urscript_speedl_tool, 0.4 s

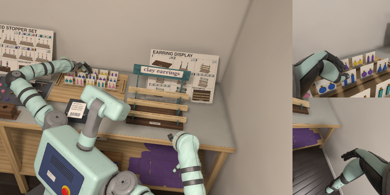R 256 894 615, -25 96 -9, 91 26 32, 81, tips 13 -10 103, 18 89 104, 3 90 105. L -238 1008 1360, 65 76 6, 0 8 -100, 14, tips 13 -26 105, 18 -52 106, 3 -53 106. Base. Camera 1089, 7 65 76, 99 -11 0

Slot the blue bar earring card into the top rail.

speedl(in_tool([0.000, 0.000, 0.000, 0.00, 0.00, 0.00]), a=5) # right
rq_move(0) # right
set_thumb([0.000, 0.000, 0.000]) # right
set_index([0.000, 0.000, 0.000]) # right
set_middle([0.000, 0.000, 0.000]) # right
speedl(in_tool([-0.016, 0.005, 0.018, 0.00, 0.00, 0.00]), a=5) # left
rq_move(209) # left
set_thumb([0.000, 0.000, 0.000]) # left
set_index([0.000, 0.000, 0.000]) # left
set_middle([0.000, 0.000, 0.000]) # left
set_base([0.000, 0.000, 0.000])
